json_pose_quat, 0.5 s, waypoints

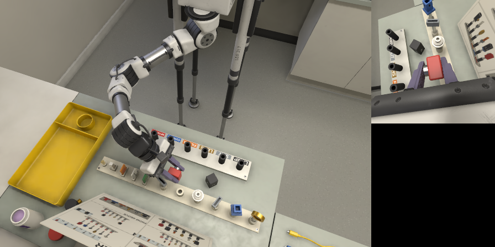R 806 117 133, 5 67 -74, 100 -7 0, 34. Base. Camera 1035 245 903, -47 -19 -86, -36 93 -1
{"arm": {"position": [0.806, 0.117, 0.133], "rotation": [0.244, -0.682, -0.638, -0.263], "gripper": 0.034}, "base": [0.000, 0.000, 0.000]}

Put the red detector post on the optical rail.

{"arm": {"position": [0.753, 0.057, 0.143], "rotation": [0.158, -0.844, -0.402, -0.319], "gripper": 0.000}}
